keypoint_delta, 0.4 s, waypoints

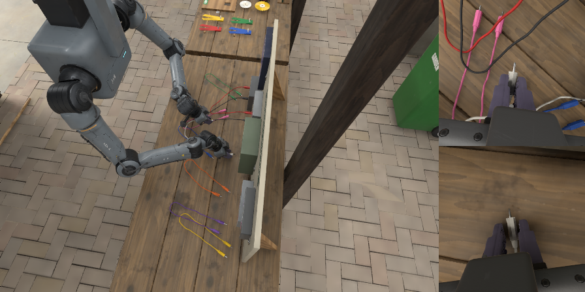R 46 1223 614, 49 87 8, 16 0 -99, 22. L -57 1154 777, 46 87 19, 39 0 -92, 11. Base. Camera 1242, 0 88 48, 100 0 0

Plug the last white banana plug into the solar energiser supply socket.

R500500500504501479497501522 L500500500496500510504500490 B500500500
